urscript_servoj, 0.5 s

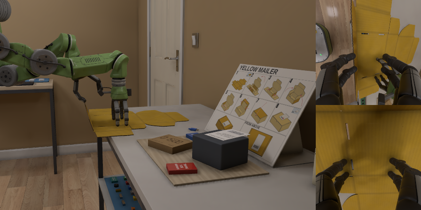R joints -14 18 39 38 39 -116 -36, 586 -66 797, 1 1 -100, 2 100 1, 100, tips 18 -58 147, 18 58 147, -18 58 147, -18 -58 147. L joints -27 -15 43 97 38 -131 -110, 476 44 891, 38 -1 -92, 92 -1 38, 63, tips 18 41 147, 18 -38 146, -18 -36 147, -18 41 147. Torso joints 687. Base. Camera 350 -1450 1123, 28 94 -18, 96 -28 0
servoj([-0.2521, 0.3189, 0.6838, 0.6646, 0.6829, -2.0324, -0.6208]) # right
rq_move(53) # right
set_thumb([0.018, -0.058, 0.147]) # right
set_index([0.018, 0.058, 0.147]) # right
set_middle([-0.018, 0.058, 0.147]) # right
set_ring([-0.018, -0.058, 0.147]) # right
servoj([-0.4677, -0.2612, 0.7443, 1.6916, 0.6592, -2.2871, -1.9239]) # left
rq_move(128) # left
set_thumb([0.018, 0.041, 0.147]) # left
set_index([0.018, -0.038, 0.146]) # left
set_middle([-0.018, -0.036, 0.147]) # left
set_ring([-0.018, 0.041, 0.147]) # left
set_torso([0.687])
set_base([0.000, 0.000, 0.0000])

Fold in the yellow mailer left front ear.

servoj([-0.2533, 0.3273, 0.6467, 0.6562, 0.6617, -1.9975, -0.6491]) # right
set_thumb([0.019, -0.058, 0.147]) # right
set_ring([-0.018, -0.056, 0.148]) # right
servoj([-0.4677, -0.2643, 0.7604, 1.6853, 0.6787, -2.3146, -1.9068]) # left
rq_move(122) # left
set_index([0.018, -0.040, 0.147]) # left
set_middle([-0.018, -0.041, 0.147]) # left
set_torso([0.686])
set_base([0.000, 0.000, 0.0001])
